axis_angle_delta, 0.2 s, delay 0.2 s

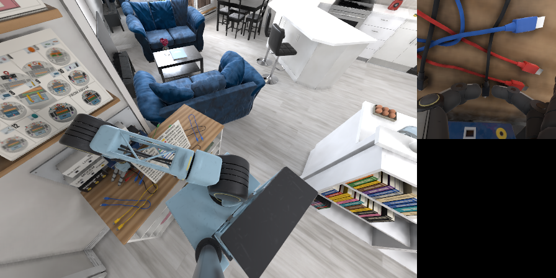R 715 379 834, 16 18 -97, -42 90 9, 17, tips 0 -21 158, 30 124 157, 0 19 160, -30 123 159. Base. Camera -6 159 1898, 41 -35 -84, -65 -76 0

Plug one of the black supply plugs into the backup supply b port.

position: 0.0 0.1 -0.4; rotation: -0.29 -0.88 0.39 0.3; gripper: 1.7; thumb: 0.0 0.0 0.0; index: 0.0 0.0 0.0; middle: 0.0 0.0 0.0; ring: 0.0 0.2 -0.2
base: 0.0 0.0 0.0
